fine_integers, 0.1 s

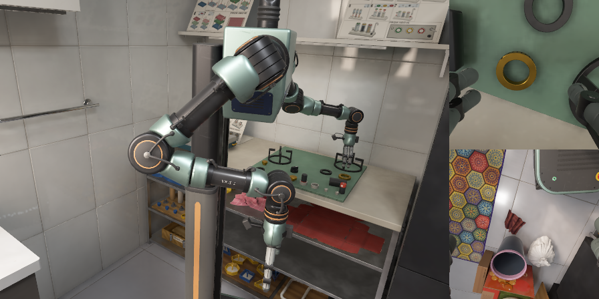R 152 -275 868, 1 0 -100, 0 100 0, 126, tips 0 -75 146, 12 74 147, -12 74 147. L 418 594 880, 0 -1 -100, -2 100 -1, 84, tips 0 51 146, 12 -51 147, -12 -50 147. Base. Camera 183 -979 1446, -22 91 -34, 97 26 5
15218,-27519,86777,16,31366,-25,12610,0,-7489,14558,1152,7366,14673,-1151,7366,14673,41814,59412,88013,-241,31398,-141,8447,0,5130,14589,1152,-5055,14672,-1152,-4999,14660,0,0,0

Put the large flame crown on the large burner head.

15226,-27515,86774,16,31361,-32,12610,0,-7487,14560,1152,7360,14675,-1151,7360,14675,42941,58398,84684,-408,31445,2,8476,0,5150,14587,1151,-5087,14662,-1152,-5031,14659,3,0,-2
